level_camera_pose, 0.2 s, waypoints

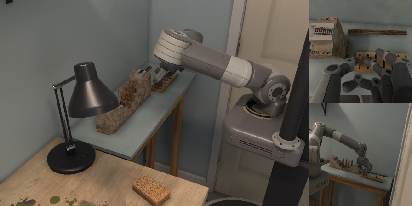R 38 756 1460, -49 83 26, 43 -3 90, 12, tips 0 -16 176, 30 51 178, 0 19 178, -30 -25 119. Base. Camera 1686, 1 52 85, 100 -3 0
R510689615451583526543497590012t500500500i500500500m500500500r500500500 B500500500

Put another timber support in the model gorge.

Ri500501500m500500499
